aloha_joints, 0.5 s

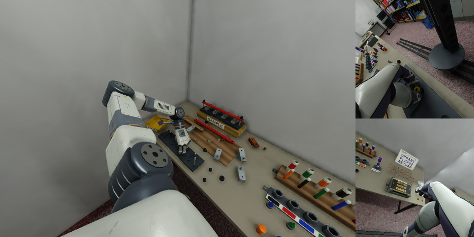R joints -50 83 104 110 96 -106 14, 341 -497 433, 0 0 -100, 100 0 0, 96, tips 15 -12 123, 21 106 124, 4 106 125, -13 107 122, -28 104 102. L joints 54 100 -88 95 133 -68 -118, 283 504 34, 0 0 -100, 6 100 0, 9, tips 15 -35 125, 24 -59 125, 6 -58 125, -10 -42 56, -22 -42 51. Torso joints 740. Base. Head 67 36. Camera 85 80 611, 32 74 -59, 92 -40 0
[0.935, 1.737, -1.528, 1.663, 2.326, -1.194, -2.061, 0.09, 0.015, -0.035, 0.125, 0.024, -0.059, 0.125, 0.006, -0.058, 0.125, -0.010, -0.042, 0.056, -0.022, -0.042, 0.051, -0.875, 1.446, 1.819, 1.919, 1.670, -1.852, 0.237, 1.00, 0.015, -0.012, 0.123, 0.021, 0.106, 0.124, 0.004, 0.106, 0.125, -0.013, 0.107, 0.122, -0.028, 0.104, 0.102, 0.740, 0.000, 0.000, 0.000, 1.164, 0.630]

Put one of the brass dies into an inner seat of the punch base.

[0.925, 1.722, -1.543, 1.645, 2.332, -1.177, -2.081, 0.00, 0.016, -0.049, 0.120, 0.023, -0.052, 0.123, 0.006, -0.051, 0.122, -0.010, -0.042, 0.057, -0.022, -0.042, 0.051, -0.875, 1.446, 1.819, 1.919, 1.670, -1.853, 0.237, 1.00, 0.015, -0.012, 0.123, 0.021, 0.106, 0.124, 0.004, 0.106, 0.125, -0.013, 0.107, 0.122, -0.028, 0.104, 0.102, 0.740, 0.000, 0.000, 0.000, 1.163, 0.630]
